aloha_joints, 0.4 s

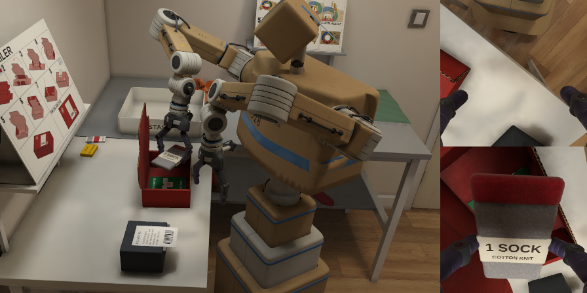R joints 123 31 -112 133 -63 2 71, 343 -179 922, 20 13 -97, -50 86 1, 69, tips 0 -43 144, 0 43 144. L joints 122 -3 -108 104 -64 24 120, 320 41 926, 0 0 -100, -22 98 0, 101, tips 0 59 146, 0 -59 147. Torso joints 445. Base. Camera 816 912 1680, -44 -73 -52, -87 48 6
[2.133, -0.051, -1.887, 1.816, -1.108, 0.424, 2.101, 0.80, 0.000, 0.059, 0.146, 0.000, -0.059, 0.147, 2.138, 0.543, -1.949, 2.322, -1.104, 0.039, 1.233, 0.55, 0.000, -0.043, 0.144, 0.000, 0.043, 0.144, 0.445, 0.000, 0.000, 0.000]

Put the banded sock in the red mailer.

[2.133, -0.051, -1.887, 1.816, -1.109, 0.424, 2.101, 0.80, 0.000, 0.059, 0.146, 0.000, -0.059, 0.147, 2.060, 0.621, -1.983, 2.248, -1.048, 0.007, 0.794, 0.43, 0.000, -0.028, 0.141, 0.000, 0.021, 0.139, 0.445, 0.000, 0.000, 0.000]
